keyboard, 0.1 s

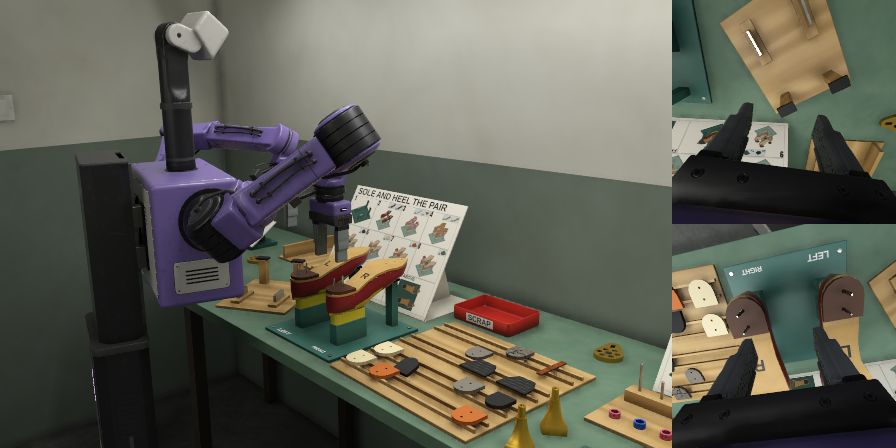R -22 419 1476, -1 100 1, -61 -1 79, 64. L -148 411 1786, 0 100 0, -52 0 86, 68. Base. Camera 621, -1 23 97, 100 3 0

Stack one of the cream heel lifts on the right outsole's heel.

R> d17 s15
